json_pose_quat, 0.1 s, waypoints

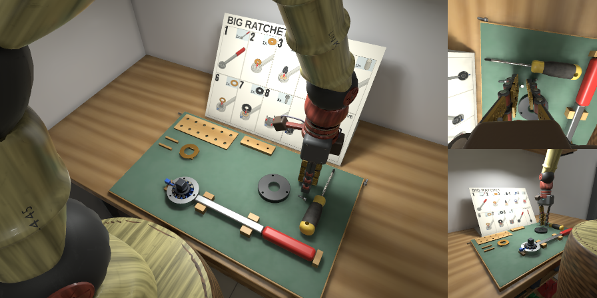R 467 -186 46, -1 0 -100, -99 -13 1, 17. Camera 18 -244 654, 56 35 -75, 47 -88 -6
{"arm": {"position": [0.467, -0.186, 0.046], "rotation": [0.003, 0.752, -0.659, -0.003], "gripper": 0.017}}

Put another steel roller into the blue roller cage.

{"arm": {"rotation": [0.003, 0.753, -0.658, -0.002], "gripper": 0.000}}
